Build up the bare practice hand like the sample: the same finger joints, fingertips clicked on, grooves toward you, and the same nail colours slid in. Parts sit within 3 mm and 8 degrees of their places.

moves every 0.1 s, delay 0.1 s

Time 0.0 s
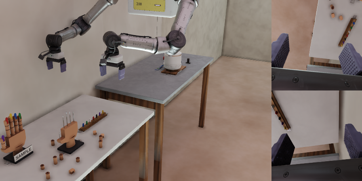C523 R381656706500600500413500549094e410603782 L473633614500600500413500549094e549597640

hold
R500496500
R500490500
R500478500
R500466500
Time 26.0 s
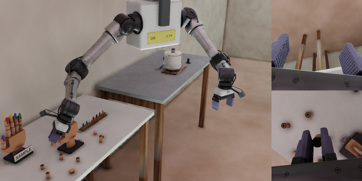C523 R400700579450585483468501595017e418640666 L616680626500600500415500448094e630644706

R505450517500475500500
R507456525500475500500
R509462533500475500500
R511471541500476500500
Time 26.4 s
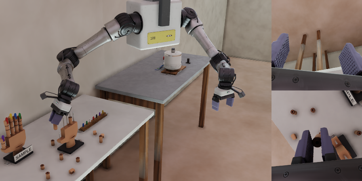C523 R404678588460585465435501576017e403628686 L616680626500600500415500448094e630644706

R511479545500477500500e492503556
R510486544500481500500e504517556
R509491540500486500500e511524550
R507497528500492500500e512521535
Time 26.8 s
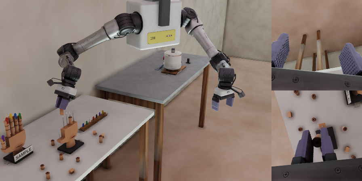C523 R409669605472585455415501553017e404632708 L616680626500600500415500448094e630644706

R504502517e510515521
R502502507500499500500e506508509
hold
hold
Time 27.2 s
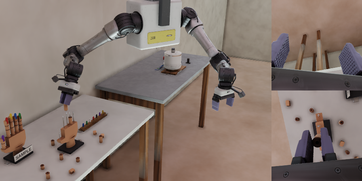C523 R411669612474585453413501549017e407636713 L616680626500600500415500448094e630643706

hold
hold
hold
R500504500500500501500
R500507500
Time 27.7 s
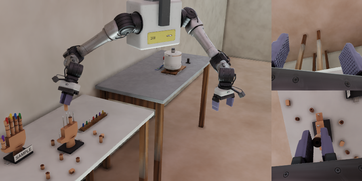C523 R411669612474585453413500549017e407636713 L616680626500600500415500448094e630644706

R500508500
R499507500
R499507500
R500507500
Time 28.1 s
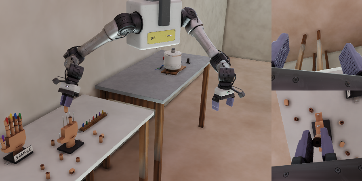C523 R411673612474584453413500549017e408637713 L616680626500600500415500448094e630644706

hold
hold
hold
hold
hold
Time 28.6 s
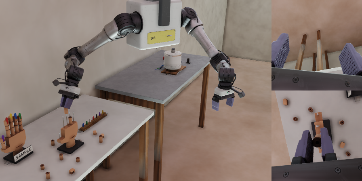C523 R411674612474585454413500549017e408638713 L616680626500600500415500448094e630644706

R500499499
hold
hold
hold
R500507500
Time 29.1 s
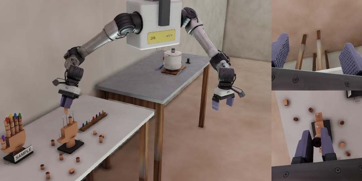C523 R411674611474585454413500549017e408638713 L616680626500600500415500448094e630644706

R500515500
R500524500
R500530500
R500531500
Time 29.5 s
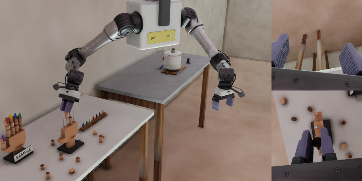C523 R411683611474585454413500549017e411641713 L616680626500600500415500448094e630644706

R500529500
R500521500e504505500
R500513500500500500519
R500505500
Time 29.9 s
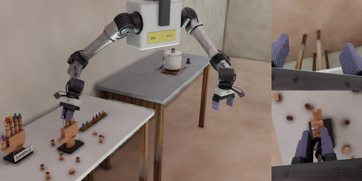C523 R411692611474584453413500549017e413644713 L616680626500600500415500448094e630644706

R500502500
hold
hold
hold
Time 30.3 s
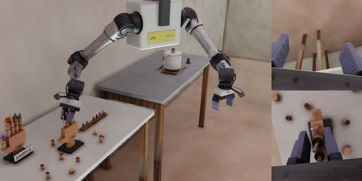C523 R411692611474584453413500549036e413644713 L616680626500600500415500448094e630644706

hold
hold
R500493500
R500485500
R500472498500503500500
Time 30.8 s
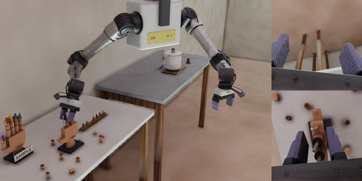C523 R411692611474584453413500549036e413644713 L616680626500600500415500448094e630644706

R499462495500508500500
R498457487500516500500
R497460479500522500500e500501463
R497474468500526500500e505503449
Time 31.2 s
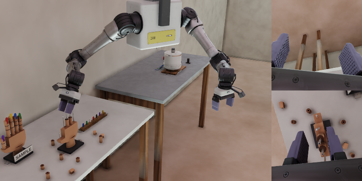C523 R410675608467584458421500562036e411642705 L616680626500600500415500448094e630644706

R496492462500528500500e512506443
R497512464500530500500e519511446
R498527471500530500500e525514453
R498538479500530500500e529516462
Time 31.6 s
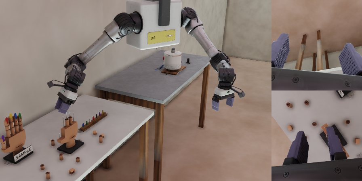C523 R408674594453585475453500588036e416646683 L616680625500600500415500448094e630644706

R499544485500530500500e532517467
R500549490500530500500
R500553494500529500500
R501554497500524500500
